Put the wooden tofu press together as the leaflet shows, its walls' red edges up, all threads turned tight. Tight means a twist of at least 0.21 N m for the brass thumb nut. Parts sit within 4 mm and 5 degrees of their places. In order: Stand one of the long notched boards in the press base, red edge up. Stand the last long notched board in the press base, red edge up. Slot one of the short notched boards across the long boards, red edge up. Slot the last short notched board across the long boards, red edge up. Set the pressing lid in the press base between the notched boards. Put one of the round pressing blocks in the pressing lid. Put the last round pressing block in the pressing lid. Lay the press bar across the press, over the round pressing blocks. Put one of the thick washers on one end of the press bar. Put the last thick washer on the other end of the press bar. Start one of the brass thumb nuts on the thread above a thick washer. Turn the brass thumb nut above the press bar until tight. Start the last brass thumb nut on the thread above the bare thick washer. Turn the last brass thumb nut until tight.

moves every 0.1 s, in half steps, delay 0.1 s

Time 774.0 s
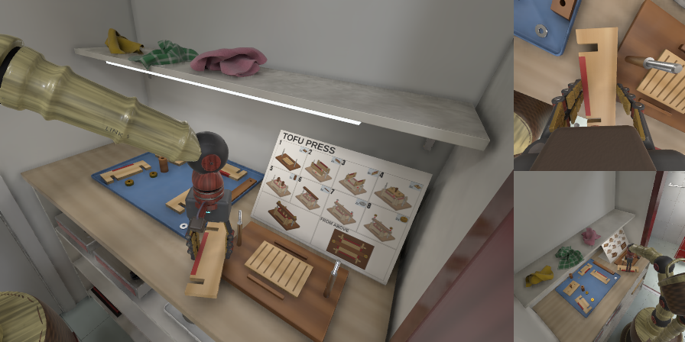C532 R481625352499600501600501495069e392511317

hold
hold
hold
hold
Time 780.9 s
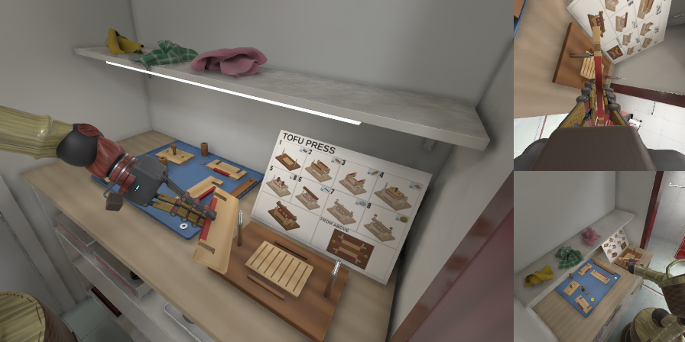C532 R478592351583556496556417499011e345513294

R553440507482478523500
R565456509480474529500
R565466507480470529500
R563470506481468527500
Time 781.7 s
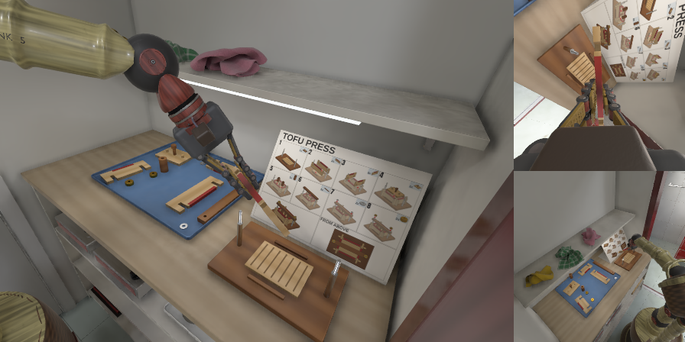C532 R502574355553584507575449543011e370503309

R585504511492446531500
R578512511495448528500
R572524511498452525500
R550548508501466517500
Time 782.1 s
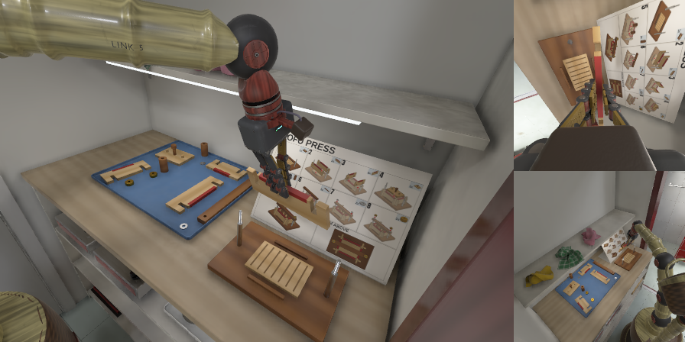C532 R521575357525595517563470572011e402511316

R527570502501482509500
R504582501501492503500
R496586501
R496590501
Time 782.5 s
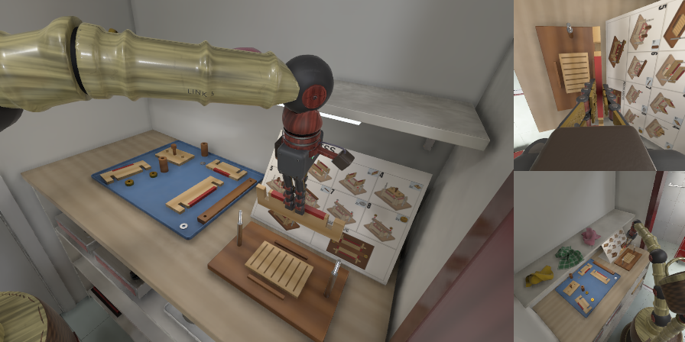C532 R529589358513597522552475582011e417520318

R498590499
R498572499
R498550499
R496522499
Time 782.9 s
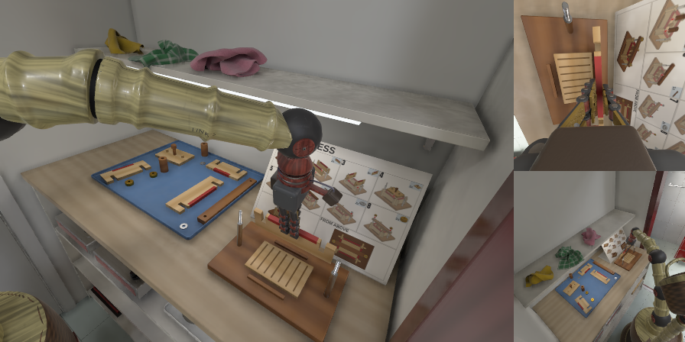C532 R529608358513597522552475582011e419523318

hold
Re506538502
hold
hold
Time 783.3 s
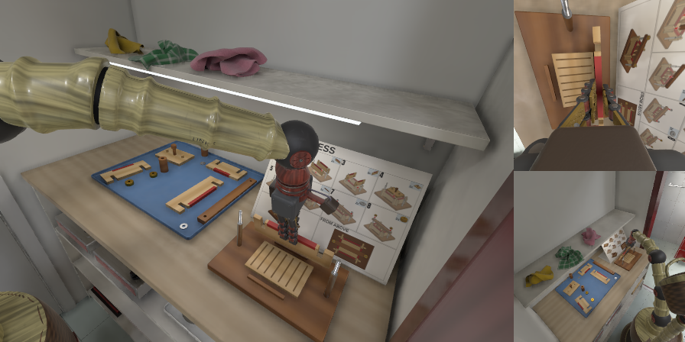C532 R529611358513597521552475582011e419523318

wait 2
R496494501
R493494502
Re504536501
Re505538504
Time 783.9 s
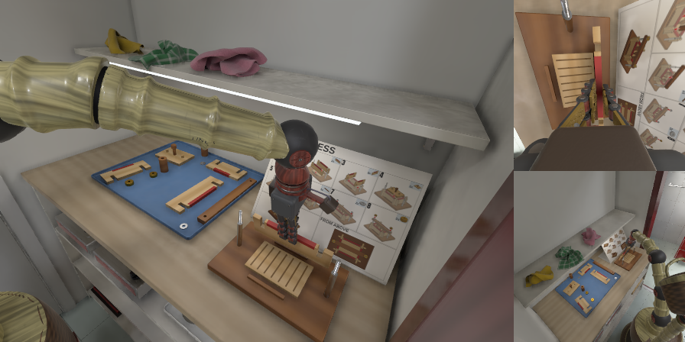C532 R528611359513597521552475582011e419523318

R498494499
hold
hold
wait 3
R498506499496502501500
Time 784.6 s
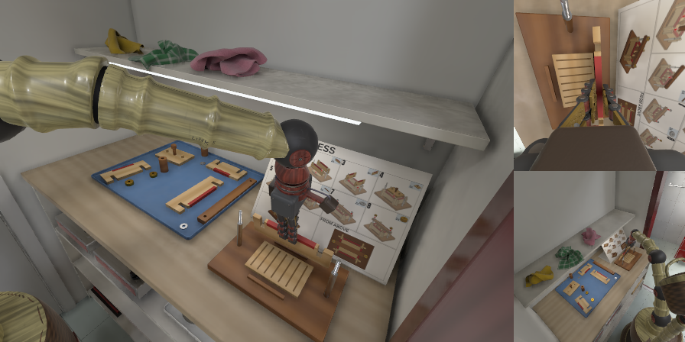C532 R528611359513597521552475582011e419523318

R500516500493502502500
R499518502495500503500
R498510499497500501500
R497502497
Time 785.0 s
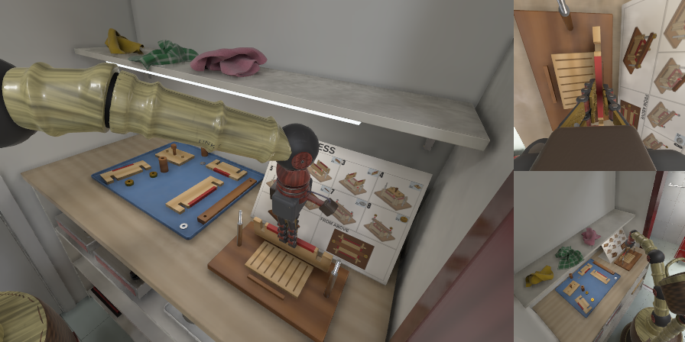C532 R529615359511598518553479582011e420525320

R495500496
R496500499497500501500
R497500501492500506500
R501500509484500511500
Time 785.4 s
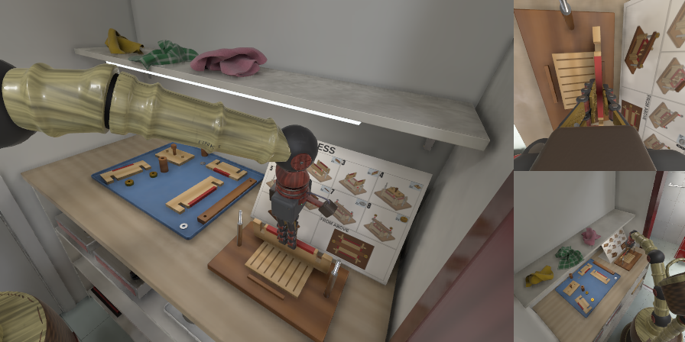C532 R528615358511598516553480582011e421525320

R506502515476500515500
R506504515476500515500
R504504512480500510500
R502502507489500507500
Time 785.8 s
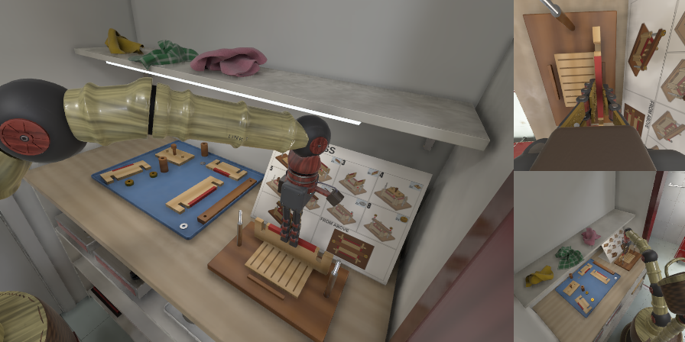C532 R530616361500600501554499584011e429533326

hold
hold
hold
R497502501500500500540
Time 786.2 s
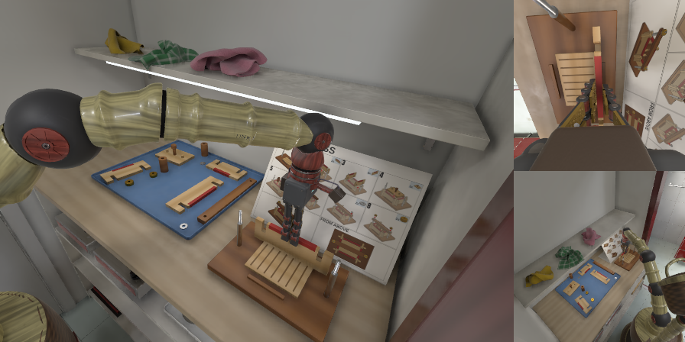C532 R531616362499600498554503584011e432536329

R497502501500500500540
R497502501500500500540
R497502501500500500540
R497500501500500500540
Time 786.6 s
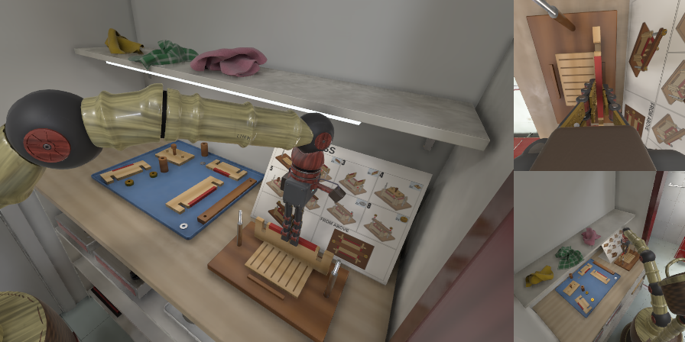C532 R531616362498600497554503584013e432536329

R496494499501500498540
R496492499501500498540
R496494499501500498540
R498496499500500500539
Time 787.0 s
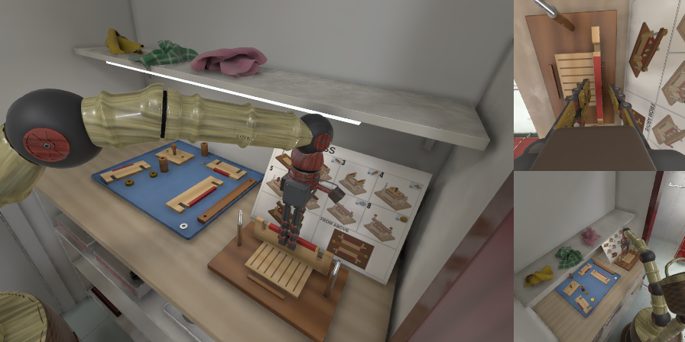C532 R531617362499600497554503584044e432536329

hold
hold
hold
hold
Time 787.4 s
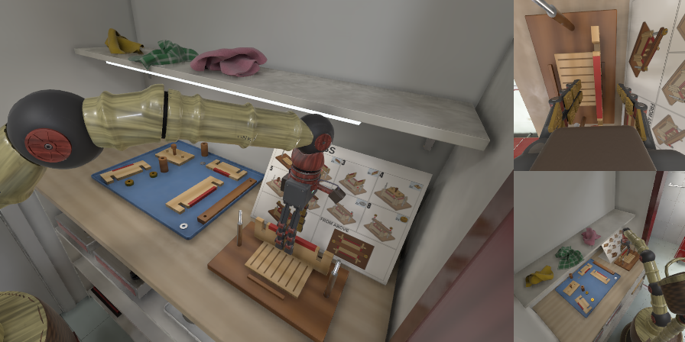C532 R531617362498600497554503584078e432536329

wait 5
R496490499503500499500
R496480499506500496500
R491466501508502494500
R480454510510508495500
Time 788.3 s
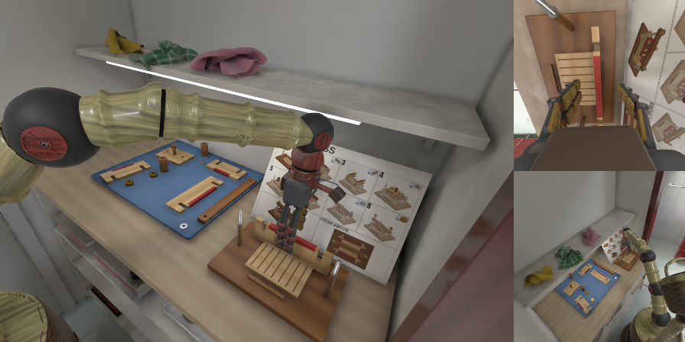C532 R531615362500600499554501584078e431535328

R459444529510522495500
R431440551512538496500
R411440568511548497500
R404442574511552499500
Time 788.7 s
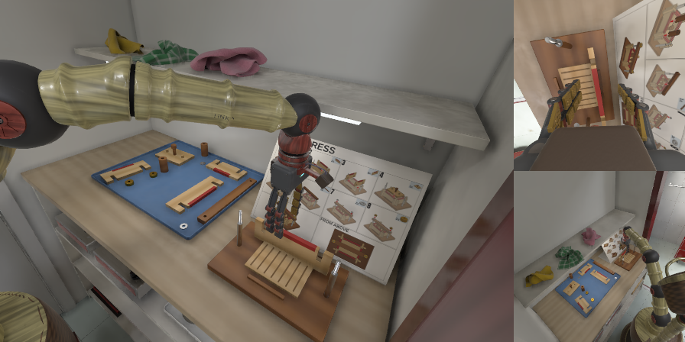C532 R523605368504600506566493574078e421526327

R404464576512554502500
R403498578511556504500
R403526578511556506500
R400542579508554507500
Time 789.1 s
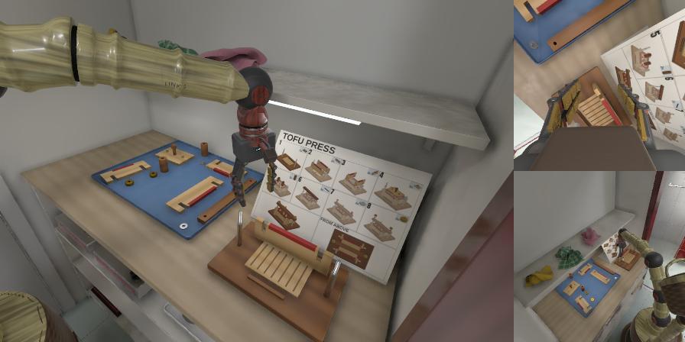C532 R503598384508599512590487542078e404516328

R400550579508554509500
R402552580508554509500
R403552578508556509500
R403552578505556510500
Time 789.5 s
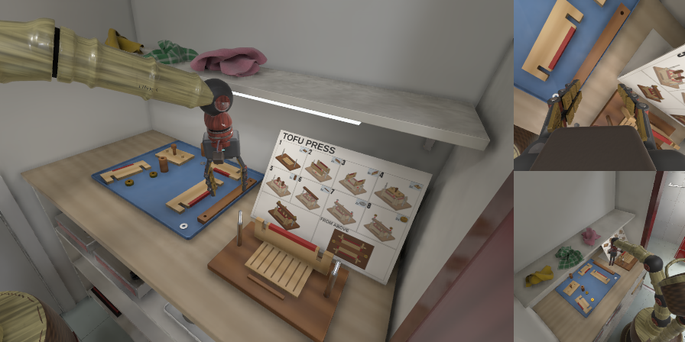C532 R483609401509599513600490503078e394513331

R403552578500554513500
R407550579492554516500
R418544570486548517500
R438534553485538514500
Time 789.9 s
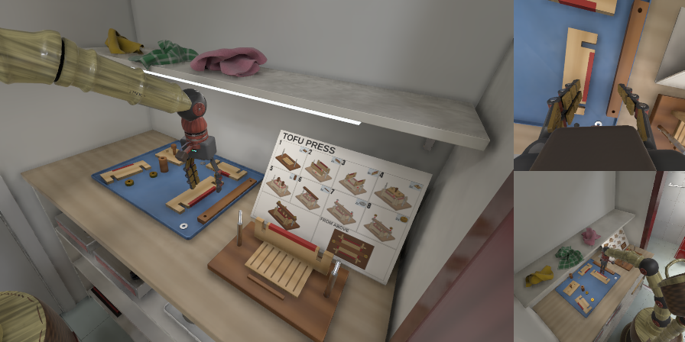C532 R463620418506599509593497463078e390515340

R463518530490522511500
R484504510496510507500
hold
R501496496
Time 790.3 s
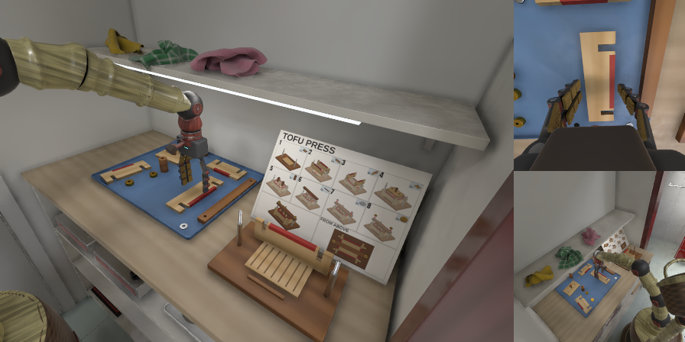C532 R454626426500600499584500446078e392519348

hold
hold
hold
hold
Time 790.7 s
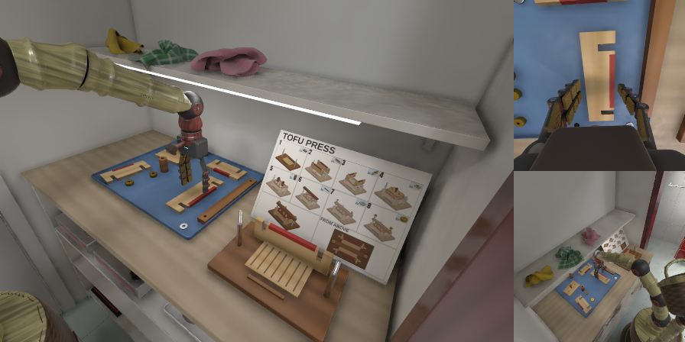C532 R454626426500600500584500446078e392520349

R504496495
hold
hold
R501498498
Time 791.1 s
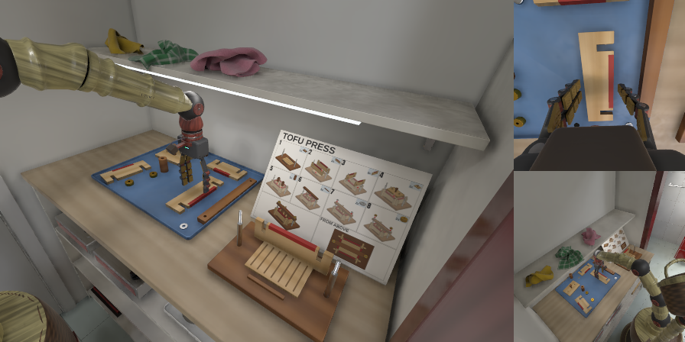C532 R454626426500600500584500446078e392520348

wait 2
R499506497
R497518497
R499528497
R501532498
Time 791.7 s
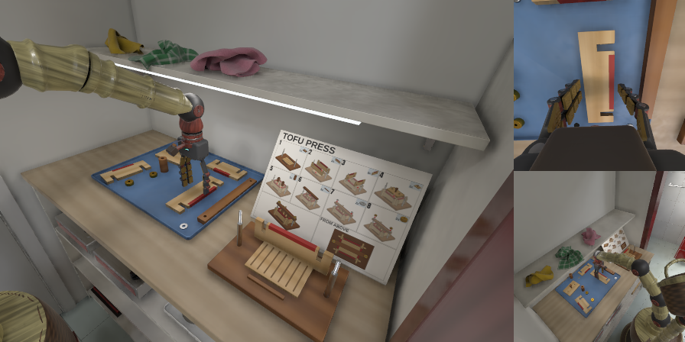C532 R454628426500600500584500446078e392520349

R501522498
R499508497
hold
hold
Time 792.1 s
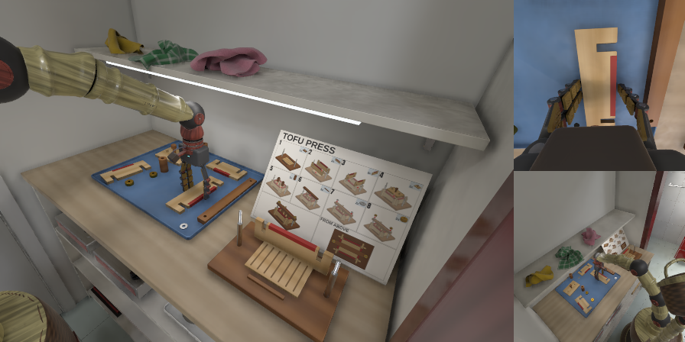C532 R454633426500600500584500446078e393522350

R501496498500500500460
R501498498500500500460
R501498498500500500460
hold
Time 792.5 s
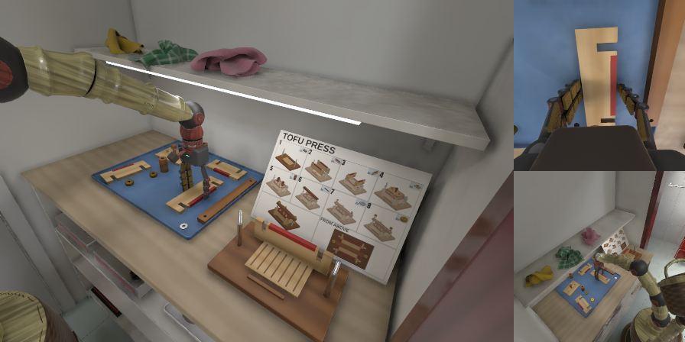C532 R454633426500600500584500446078e393522350

R499496496500500500460
R499496496500500500490
R499496497500500500490
R501496498500500500490
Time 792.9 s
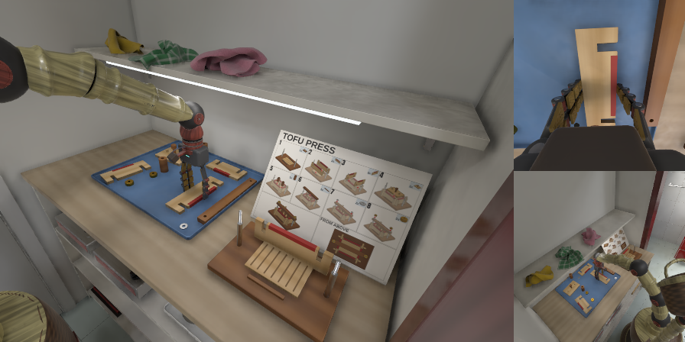C532 R454633426500600499584500446069e393521350

hold
hold
hold
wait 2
R499488497
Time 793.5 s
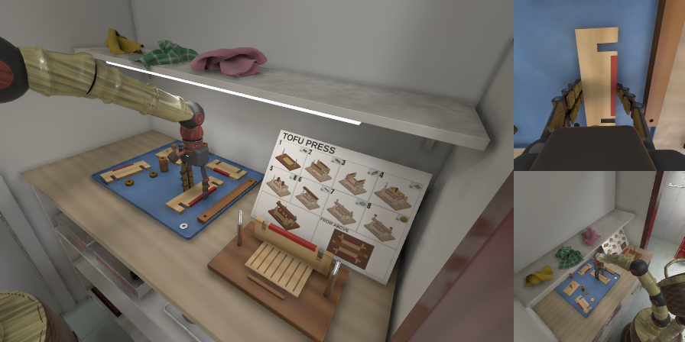C532 R454633426500600499584500446069e393522350

R499480496
R497470489500504500500
R491466476500512500500
R476468444502528501500
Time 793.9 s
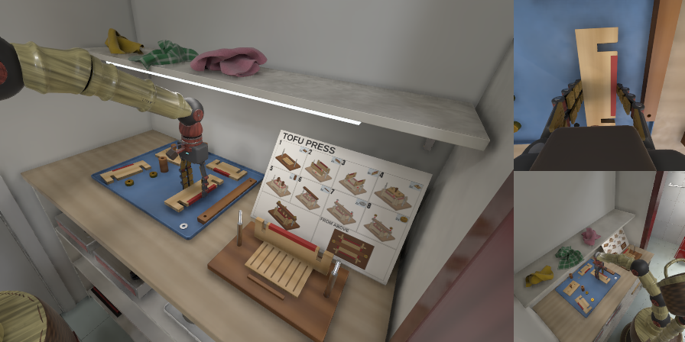C532 R454629425500600499583500444069e392520349

R464476410502546501500
R457484387500560500500
R460490378497568501500
R473494376497574501500
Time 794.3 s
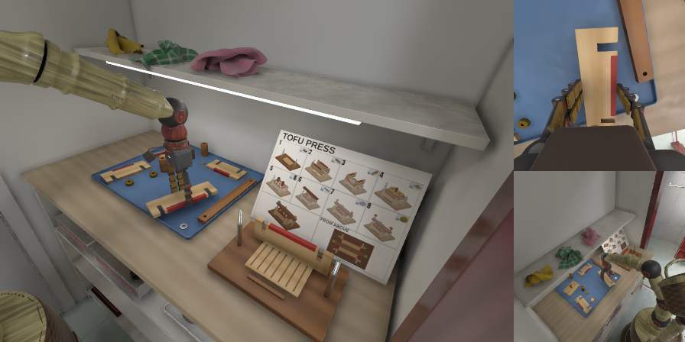C532 R446625406500600501558500419069e384512336

R489494374499578502500
R513494376499582502500
R537494382497584501500
R563494392497584503500
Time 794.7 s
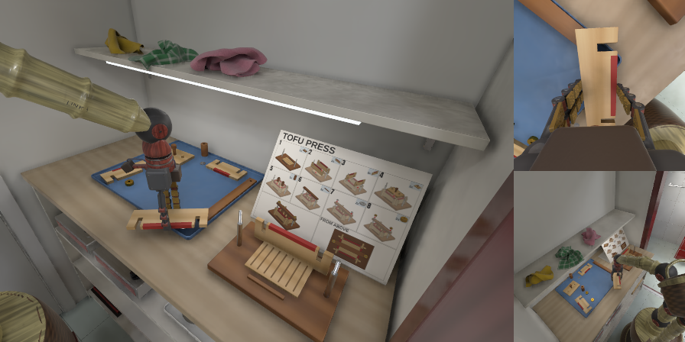C532 R445625380500600501504501400069e375507320

R584494403497582501500
R599494415498576499500
R608494426496570499500
R607496436496564499500
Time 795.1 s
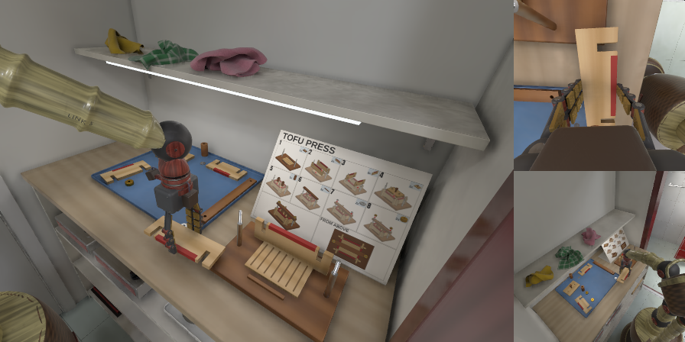C532 R463624361499600501448500414069e379507316

R600500446498556499500
R571502464499538497500
R538504481499520497500
R515500494499508497500
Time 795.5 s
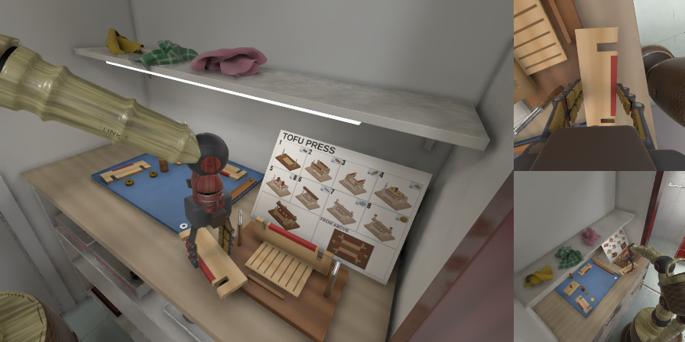C532 R480625351498600500422499437069e391510316

hold
R500496500
hold
hold
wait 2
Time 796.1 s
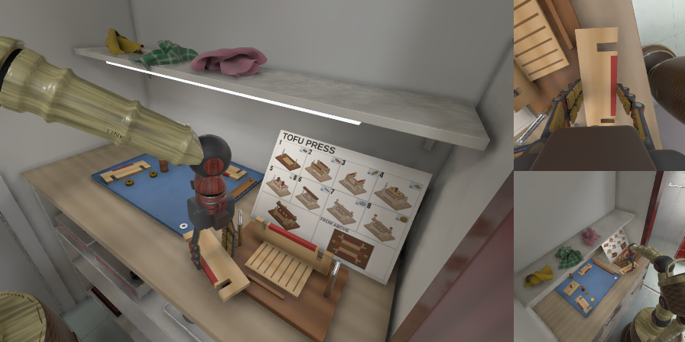C532 R481625351499600500421499439069e393511317

hold
R496496501
R495496503
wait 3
R499504497501502498500
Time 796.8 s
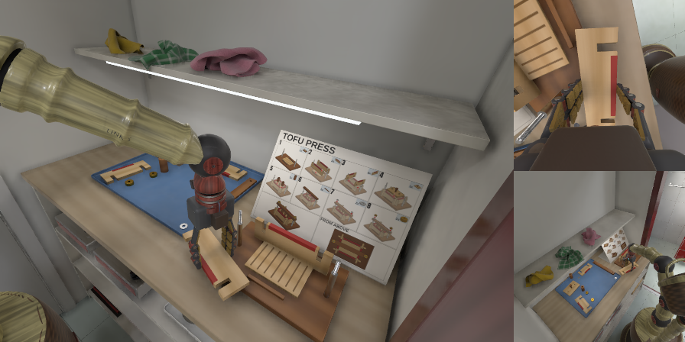C532 R481625351499600500421499439069e393511317

R501512498499502497500
R501516498
R500512500
R498506499
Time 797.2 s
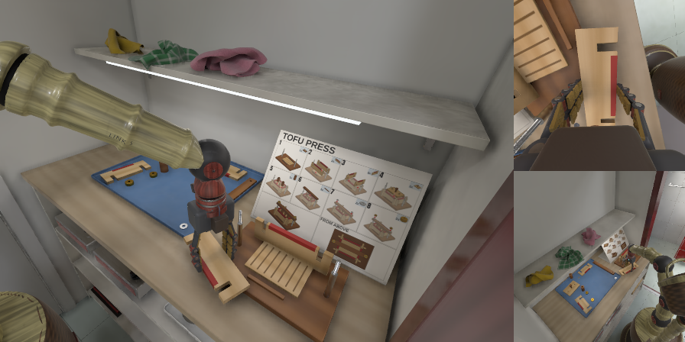C532 R481628351500600499420499440069e394512317

hold
hold
R496500499500500500510
hold
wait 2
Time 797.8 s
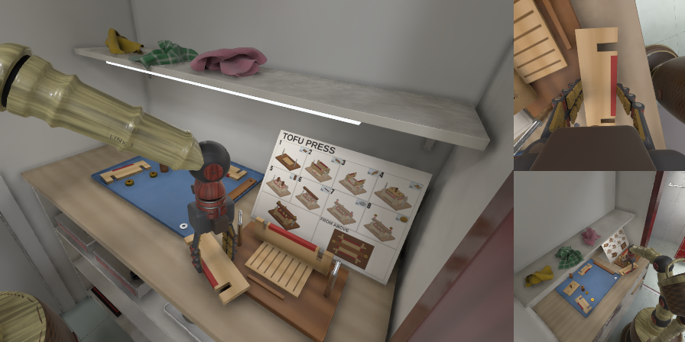C532 R481629351500600499420500440069e394512317

hold
hold
R496492499507500492500
R495488496516500478500
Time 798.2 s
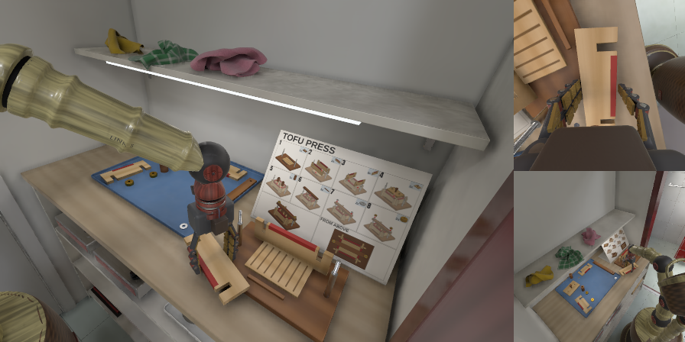C532 R481629351500600500420500440079e394512317

R490484492526500464500
R486486491533498456500
R484492492533498456500
R488496492530500461500
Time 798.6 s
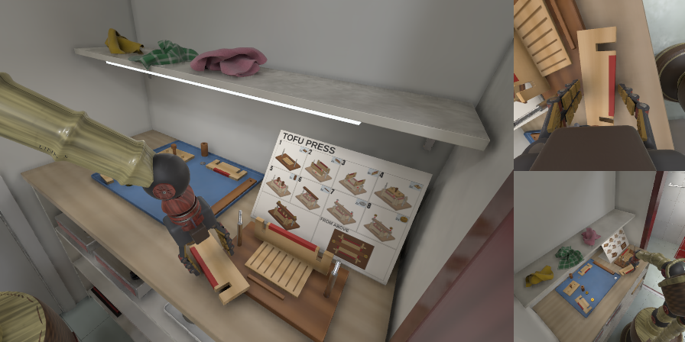C532 R479627350526595519425532442079e379508310

R490496492526500466500
R494496492525500470500
R494492492522502471500
R496492494519500473500
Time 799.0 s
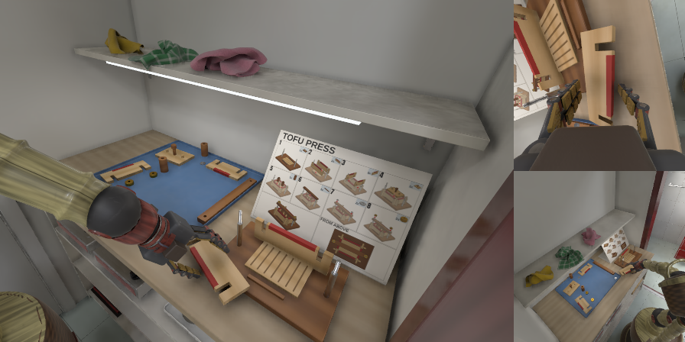C532 R478627348547581536436559451079e364509304

R494490498519500473500
R498492499522500471500
R498494499522500471500e454562493
R502496501519500475500
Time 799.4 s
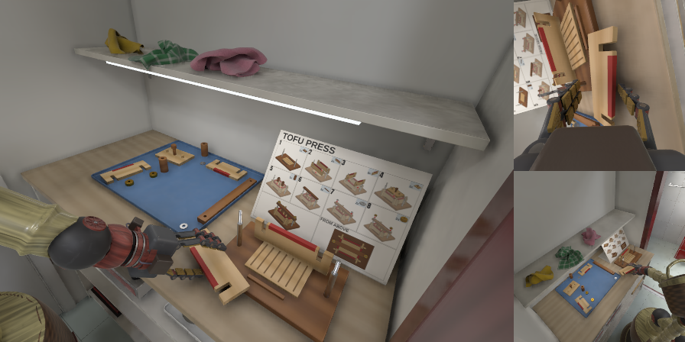C532 R477626348562563546450577461079e349524301

R506496502511500487500
R505494504
R504496501
hold
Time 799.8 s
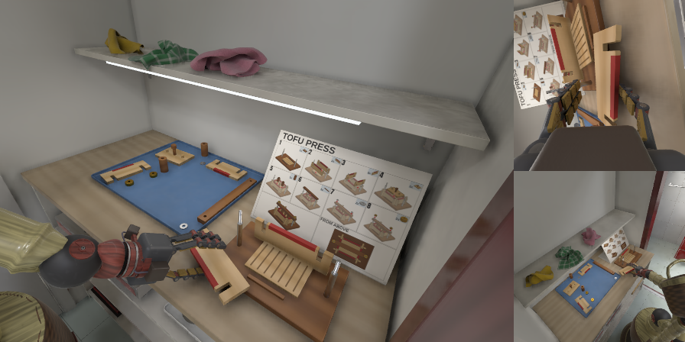C532 R478626349567555550457584466079e345530301

hold
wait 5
R501494498500500500460
R501490498500500500460
R501490498501500498460
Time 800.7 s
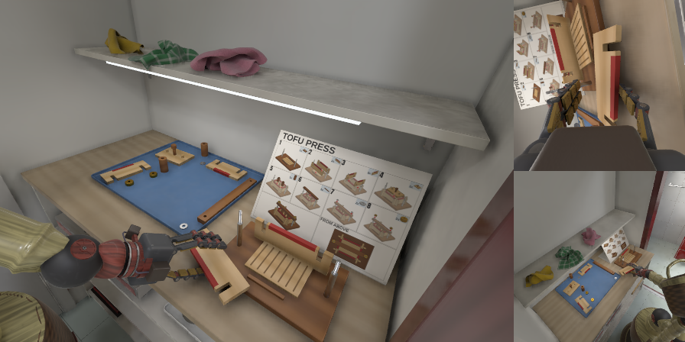C532 R478626349567555550457584466079e346530301

R499488497
R499488497
R500490500500500500460
R502490501499500502460
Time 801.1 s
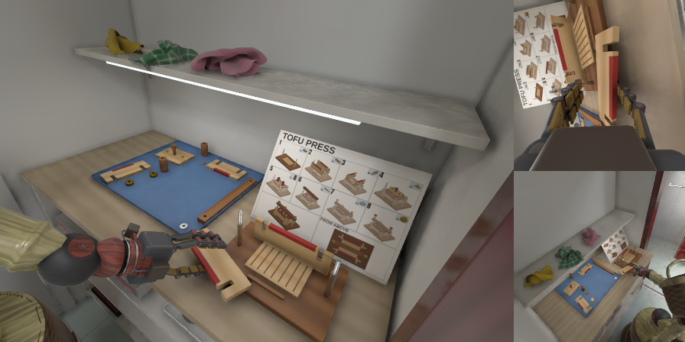C532 R478624349567554550457584466067e345530301

R500490500500500500460
R499492497500500500460
R499496497500500500460
hold
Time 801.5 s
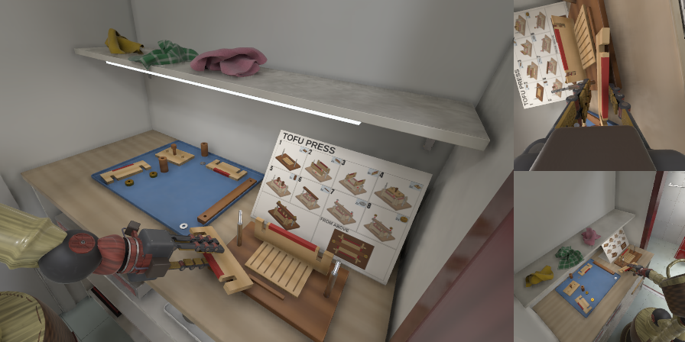C532 R479623349567555550457584466027e345529301

hold
hold
hold
R498490499
